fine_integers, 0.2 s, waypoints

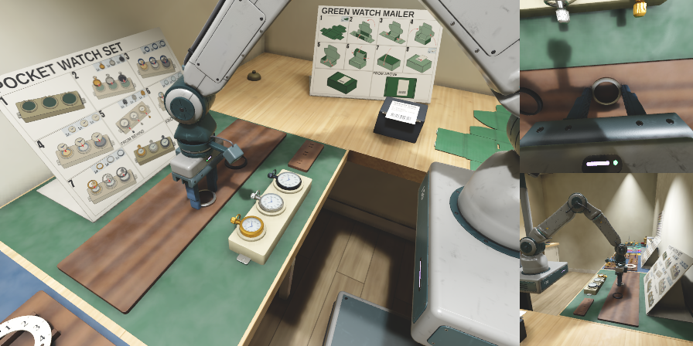R 593 91 22, 0 0 -100, 6 100 0, 50. Base. Camera 300 467 468, 31 -71 -64, -91 -41 2
59286,9102,2202,995,31380,-25,5006,0,0,0

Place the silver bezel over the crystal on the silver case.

59294,9129,2381,992,31376,-21,4508,-1,0,-4
